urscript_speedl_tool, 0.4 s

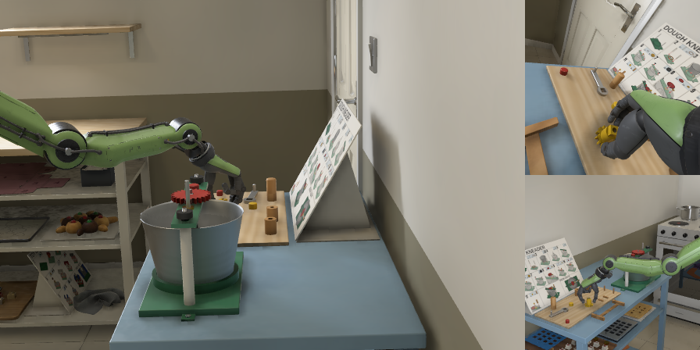R -115 531 1864, 0 100 0, 84 0 54, 38, tips 15 21 125, 23 73 125, 7 74 125, -10 40 66. Base. Camera 571, -1 24 97, 100 3 0

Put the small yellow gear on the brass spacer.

speedl(in_tool([0.000, 0.000, 0.000, 0.00, 0.00, 0.00]), a=5)
rq_move(193)
set_thumb([0.000, 0.021, 0.000])
set_index([0.000, -0.017, 0.000])
set_middle([0.000, -0.021, 0.000])
set_ring([0.000, 0.000, 0.000])
set_base([0.000, 0.000, 0.000])
